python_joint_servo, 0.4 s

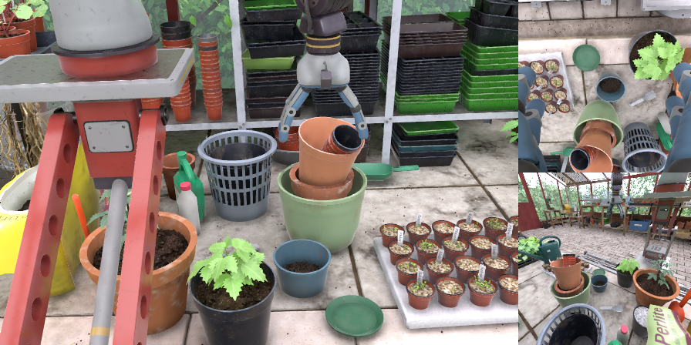R joints 83 45 135 50 0 137, 276 -364 822, 0 0 -100, 0 100 0, 126, tips 18 -74 147, 18 74 147, -18 74 147, -18 -74 147. Torso joints 497. Base. Camera -613 -282 1200, 89 4 -46, 2 -100 -5
arm.servo_j([1.457, 0.781, 2.361, 0.871, 0.000, 2.384])
arm.gripper.move(0.126)
arm.move_thumb(0.018, -0.074, 0.147)
arm.move_index(0.018, 0.074, 0.147)
arm.move_middle(-0.018, 0.074, 0.147)
arm.move_ring(-0.018, -0.074, 0.147)
torso.move(0.497)
base.move(0.000, 0.000, 0.000)

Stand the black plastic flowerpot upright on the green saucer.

arm.servo_j([1.440, 0.795, 2.335, 0.913, 0.031, 2.307])
arm.gripper.move(0.124)
arm.move_thumb(0.018, -0.069, 0.147)
arm.move_index(0.018, 0.069, 0.147)
arm.move_middle(-0.018, 0.069, 0.147)
arm.move_ring(-0.018, -0.069, 0.147)
